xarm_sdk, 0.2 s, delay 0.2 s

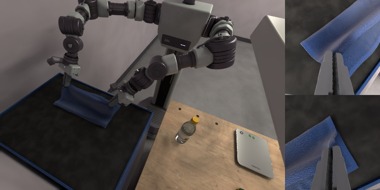R 644 -437 84, 49 -13 -86, -26 -97 0, 5. L 641 -164 87, 39 -57 -72, -82 -57 0, 4. Camera 934 97 613, -62 -21 -76, -41 91 9
right.set_servo_cartesian([643.9, -436.7, 83.7, -180.0, -30.4, -15.0])
right.set_gripper_position(37)
left.set_servo_cartesian([641.2, -164.1, 86.8, 179.9, -43.6, -54.9])
left.set_gripper_position(34)

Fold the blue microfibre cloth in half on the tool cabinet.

right.set_servo_cartesian([612.9, -448.9, 34.1, -180.1, -30.3, -15.0])
right.set_gripper_position(35)
left.set_servo_cartesian([614.1, -163.2, 35.6, 180.2, -44.1, -55.2])
left.set_gripper_position(0)
